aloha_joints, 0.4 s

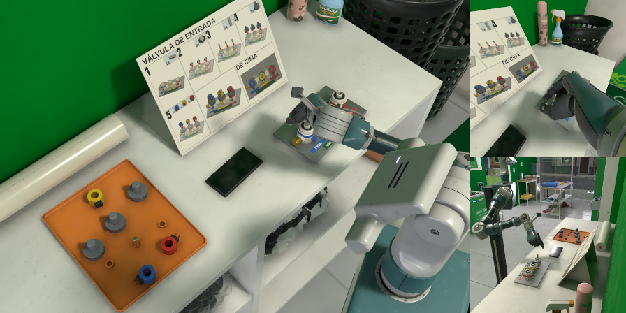R joints -35 47 36 129 16 -82 111, 375 -501 1042, 58 -1 -82, -4 -100 -2, 0, tips 17 36 124, 17 57 126, 7 45 63, -10 43 56, -22 42 51. Torso joints 811. Base. Camera 147 392 2127, 23 -54 -81, -91 -41 1
[-0.615, 0.822, 0.633, 2.258, 0.276, -1.427, 1.939, 0.00, 0.017, 0.036, 0.124, 0.017, 0.057, 0.126, 0.007, 0.045, 0.063, -0.010, 0.043, 0.056, -0.022, 0.042, 0.051, 0.811, 0.000, 0.000, 0.000]

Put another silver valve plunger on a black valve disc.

[-0.697, 0.770, 0.860, 2.136, 0.355, -1.358, 1.829, 0.00, 0.020, 0.051, 0.119, 0.019, 0.042, 0.120, 0.007, 0.045, 0.063, -0.010, 0.043, 0.056, -0.022, 0.042, 0.051, 0.811, 0.000, 0.000, 0.000]
